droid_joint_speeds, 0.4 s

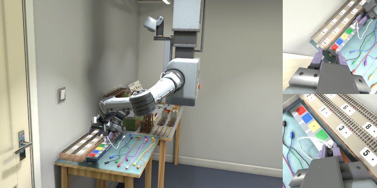R joints 40 30 -66 91 -42 -26 55, 504 -3 49, 31 53 -79, 87 -50 0, 22. L joints 46 80 -65 125 -35 -15 58, 466 272 198, 53 -40 -75, -79 -55 -26, 47. Torso joints 640. Base. Camera -160 1652 735, 24 -95 -20, -97 -25 3

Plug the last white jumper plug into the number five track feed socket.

[0.00, 0.05, 0.02, 0.08, -0.04, -0.01, 0.05, 0.76, 0.08, -0.43, -0.05, 0.02, -0.10, -0.08, -1.59, 0.76, 0.000, 0.000, 0.000, 0.000]
